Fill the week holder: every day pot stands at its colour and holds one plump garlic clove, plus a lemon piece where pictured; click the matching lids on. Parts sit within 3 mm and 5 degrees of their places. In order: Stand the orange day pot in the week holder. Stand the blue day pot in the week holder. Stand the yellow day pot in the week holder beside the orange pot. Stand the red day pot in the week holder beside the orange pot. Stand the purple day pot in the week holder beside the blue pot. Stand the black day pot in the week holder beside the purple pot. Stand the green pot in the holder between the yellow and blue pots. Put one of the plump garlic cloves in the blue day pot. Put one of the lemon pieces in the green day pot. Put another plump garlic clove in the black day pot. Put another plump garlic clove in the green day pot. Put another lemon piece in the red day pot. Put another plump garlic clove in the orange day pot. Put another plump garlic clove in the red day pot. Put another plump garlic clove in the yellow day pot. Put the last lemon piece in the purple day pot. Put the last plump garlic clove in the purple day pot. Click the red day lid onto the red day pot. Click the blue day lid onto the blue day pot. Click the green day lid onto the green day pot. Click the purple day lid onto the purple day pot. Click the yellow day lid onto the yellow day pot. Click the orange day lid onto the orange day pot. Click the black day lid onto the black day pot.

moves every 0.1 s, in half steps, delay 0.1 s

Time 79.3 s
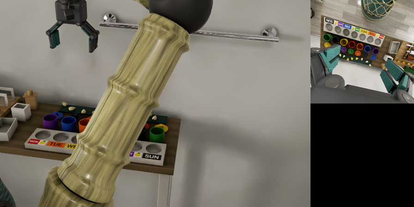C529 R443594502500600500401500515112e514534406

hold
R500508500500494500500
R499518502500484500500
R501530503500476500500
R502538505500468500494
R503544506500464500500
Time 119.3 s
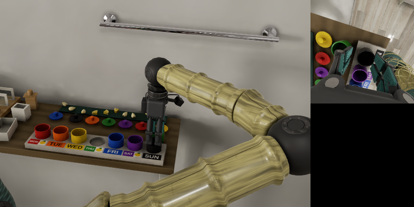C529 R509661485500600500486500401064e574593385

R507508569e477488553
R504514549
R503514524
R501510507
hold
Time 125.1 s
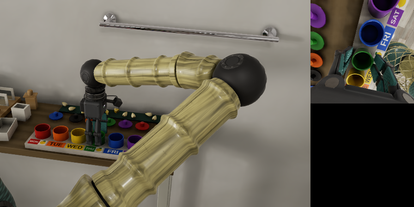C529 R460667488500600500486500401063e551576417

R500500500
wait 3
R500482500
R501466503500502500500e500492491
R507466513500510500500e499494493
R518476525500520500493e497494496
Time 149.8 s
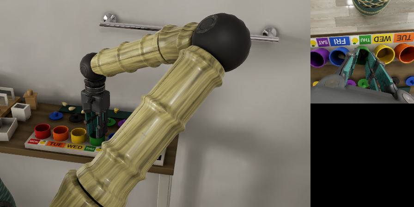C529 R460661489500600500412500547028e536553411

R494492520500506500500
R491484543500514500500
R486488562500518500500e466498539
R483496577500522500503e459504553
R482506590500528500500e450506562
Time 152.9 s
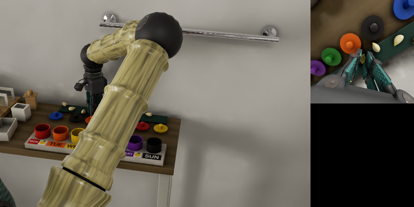C529 R450672540500600500448500585014e506563447

hold
R498486499
R497474496
R488468485e502486488
R475472471
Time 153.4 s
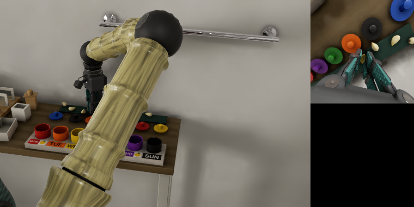C529 R450669539500600500448500585014e506562446

R463472458
R452472446
R442476434e486464475
R437480427e486464475
R432480422e480462474
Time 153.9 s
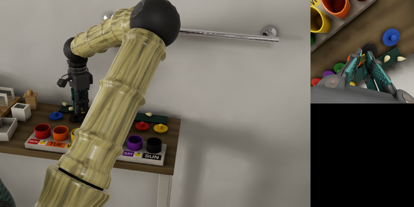C529 R435661523500600501448500585014e503551438

R432482419e475462474
R432486422e474466477
R434490427e470470480
R440498433e471474483
R448502439e474480489
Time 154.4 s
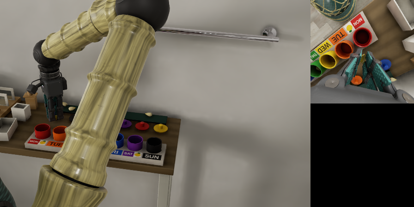C529 R417658502500600501448500585014e495541431

R458510451
R469518464
R484516483
R496510495
hold
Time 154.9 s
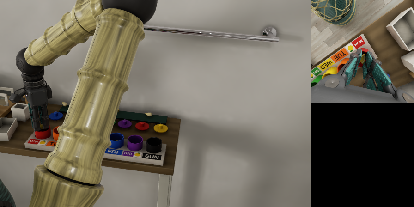C529 R410661494500600501448500585014e490539431

hold
hold
R500500500500500500514
hold
hold
hold
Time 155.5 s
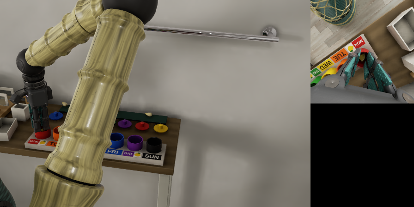C529 R410662494500600500448500585028e490539431

hold
hold
R506490519500504500500
R512482542500506500500e509510509
R517486563500508500500e508520520
R521496576500510500500e500526530
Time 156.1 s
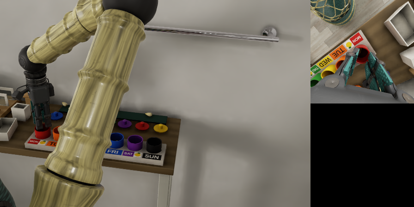C529 R412660498500600500450500587028e491540432

R525504590500512500500e495530536
R526512597500512500500e491536543
R530516599500512500500e490540545
R530518599502512501500e489542544
R526520593503512499500e487542543
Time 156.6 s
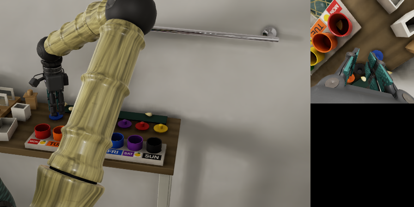C529 R419661523500600499460501591028e490549442

R523522582503510499500e486540540
R518520566503508499500e488534532
R514518550503508499500
R507512526
R501508507500500500500
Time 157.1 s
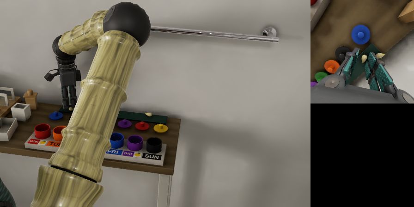C529 R425667544500600500469500595028e486561453

hold
R500502500
hold
hold
R498512499500496500500
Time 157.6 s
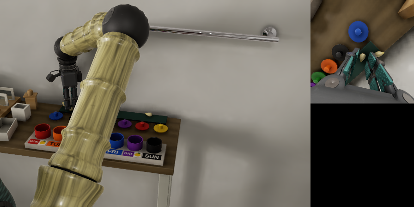C529 R425668545500600500468500595028e486561453

R496522498500492500500
R496522498
R498512499
R500504500
hold
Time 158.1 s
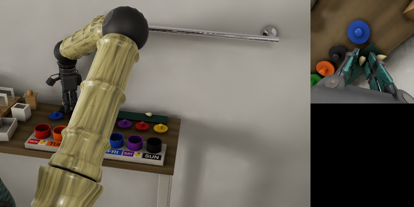C529 R425672544500600500465500594028e486563455

R500500500500500500484
R500500500
hold
hold
hold
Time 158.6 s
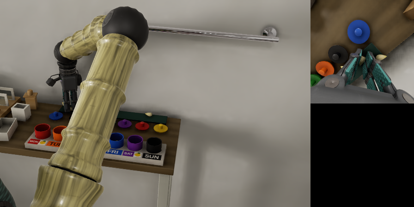C529 R425672545500600500465500594014e486563455

R500500500500500500497
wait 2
R499488484500496500500
R500476466500492500500e521478477
R502466449502488501500e528468467
R502464436500486500500e530462459
R501466424500484500500e533460454
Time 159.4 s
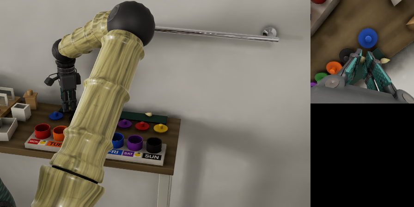C529 R425667536500600500459500591014e489558450

R503468416500482500500e535462450
R505472412498480499500e537464450
R504476410498478499500e537468451
R503482411498480499500e536472453
R502486413498480499500e535478455
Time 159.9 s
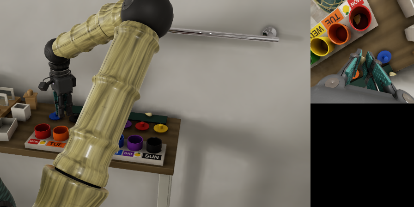C529 R426659510500600501441499581014e501546434

R502494422498482499500e529482461
R502500431497484501500e525488470
R502510445497488501500e519494481
R502516461498492499500e512498490
R501514480
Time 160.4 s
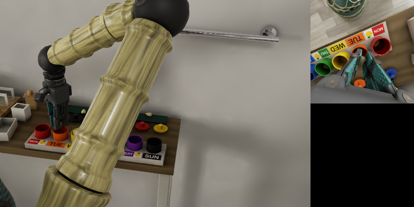C529 R427660494500600500431500573014e507543426

R498508495500498500500
hold
R500502500
hold
hold
R500500500500500500513
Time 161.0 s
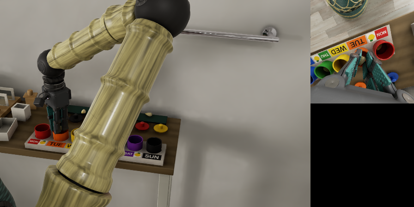C529 R427662492500600500430500572014e507543426

hold
hold
hold
hold
hold
R504490518500492500500
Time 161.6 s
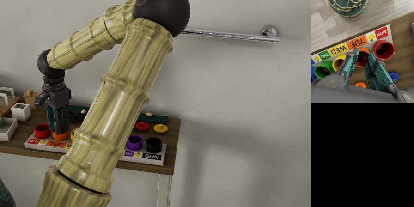C529 R427662493500600500430500572028e507543426

R509482539500482500500
R512488558500472500500e517532527
R516496574500466500503e516544538
R520506587500464500500e510550546
R520512592500466500500e505552550
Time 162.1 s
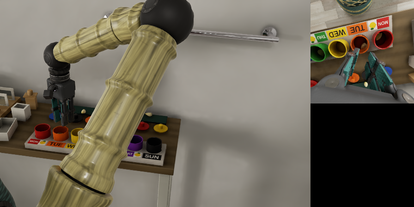C529 R430659505500600500418500557028e510549432

R522516592500466500500e501554550
R524520593501464498500e497554548
R522522588503464499500e496552547
R518520579503466499500e497548541
R514520564503470499500
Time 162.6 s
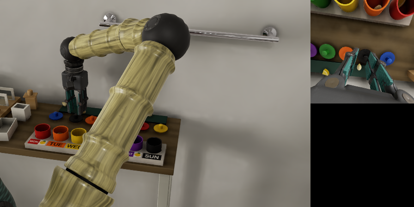C529 R436664532500600499403500523031e510567448

R510518546502478501500
R504514522502488501500
R501508507
R500504500
R498502499
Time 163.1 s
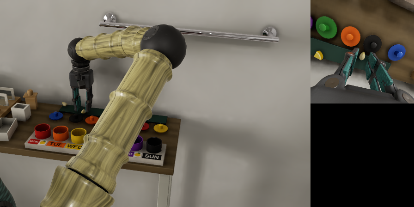C529 R438668540499600500400499509031e510572451

hold
hold
R500512500
R500522500500498500500
R500522500
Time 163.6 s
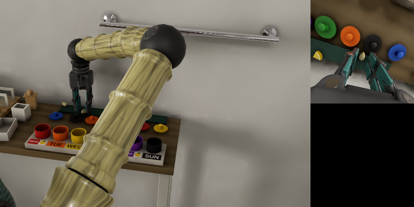C529 R438669540500600500400500510031e510572451

R498512499
hold
hold
R500500500500500500481
hold
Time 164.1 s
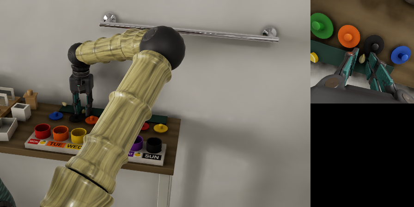C529 R438672540500600500400500509031e509573452

hold
hold
hold
hold
R500486500e504498497
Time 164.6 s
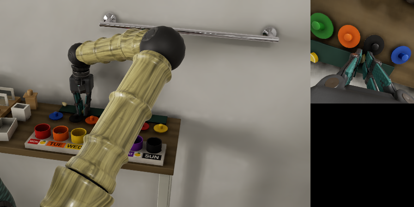C529 R438673540500600500400500509014e509573452

R497472496e504492493
R489464483e500482487
R479462467e499472481
R468466449e499466477
R459468436e497464476
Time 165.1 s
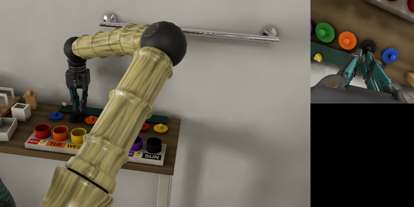C529 R435665535500600500400500509014e510569449

R451474425e495464475
R448478419e493462474
R447482416e490464477
R447488416498500499500e488468480
R450496422e486474484
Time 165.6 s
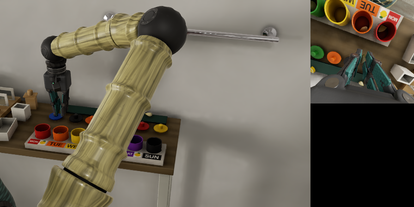C529 R421658514500600501400500509014e508559442

R455502431e484478487
R463510445e485484494
R474518459e488492501
R486516479e494500503
R495510493
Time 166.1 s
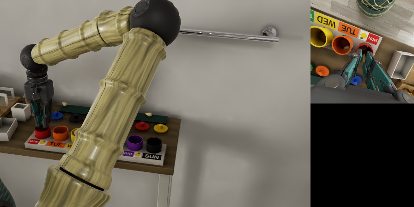C529 R412661498500600500400500509014e504553439

hold
hold
hold
R500500500500500500514
hold
hold
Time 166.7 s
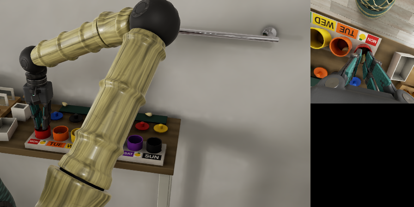C529 R411661498500600500400500509020e504553440

hold
hold
hold
hold
hold
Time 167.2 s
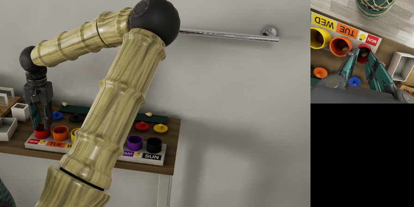C529 R411662498500600500400500509028e504553440

R502490522500490500500
R506482544502480501500
R510488564502472501500e508530524
R513498579501466498500e504542536
R513506592503464499500e497548541
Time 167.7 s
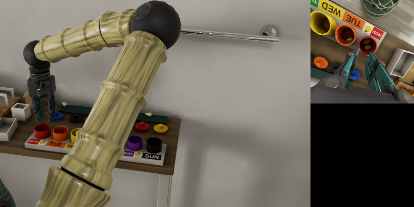C529 R413659509500600501400500492028e505559445

R514512600503464499500e491550543
R514516602503464499500e488554545
R513520601503464499500e483554545
R514522595504464497500e481552542
R514520586504464497500e481548537
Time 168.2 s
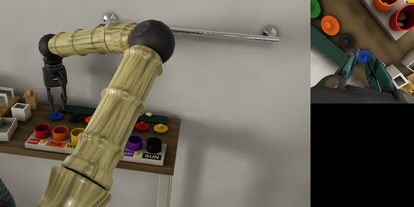C529 R417662533500600501408500462028e502571455

R509520570504470500500e484540530
R505518550504478500500e489530521
R502514526503486499500
R501508507
R500504500
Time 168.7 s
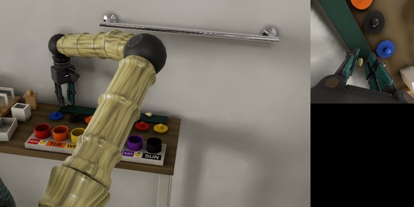C529 R419668550500600503420502440028e498582462

hold
R498500499
hold
R498500499500498500497
R501512498500488500500
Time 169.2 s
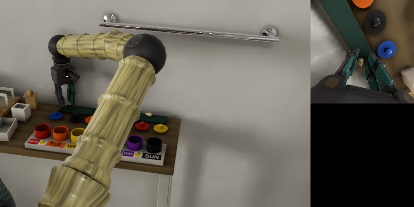C529 R419668550500600503420502440028e498582462

R501522498501480498500
R501520498501486498500
R500512500
R500504500
hold
